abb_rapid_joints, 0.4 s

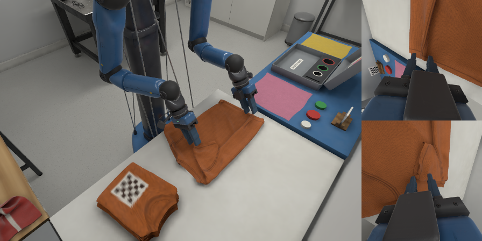R joints -10 -26 131 -6 -71 -80, 399 -181 44, 57 0 -82, 82 0 57, 30. L joints -20 -12 121 -12 -75 -71, 464 122 43, 57 0 -82, -82 1 -57, 30. Torso joints 659. Base. Camera 720 -577 738, -47 47 -75, 71 70 0
T_ROB_R: MoveAbsJ [-10.0,-25.5,130.6,-5.8,-70.6,-79.7], vmax, fine, tool0;
T_ROB_R: g_MoveTo 30.2;
T_ROB_L: MoveAbsJ [-20.0,-12.2,120.6,-11.5,-75.3,-70.8], vmax, fine, tool0;
T_ROB_L: g_MoveTo 29.9;
Set_torso [659.4];
Set_base [0.0,0.0,0.0];

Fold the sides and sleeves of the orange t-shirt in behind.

T_ROB_R: MoveAbsJ [-10.6,-26.0,136.5,-5.5,-79.6,-79.9], vmax, fine, tool0;
T_ROB_L: MoveAbsJ [-21.2,-13.3,127.8,-10.8,-84.7,-71.0], vmax, fine, tool0;
Set_base [-0.1,-0.1,0.0];
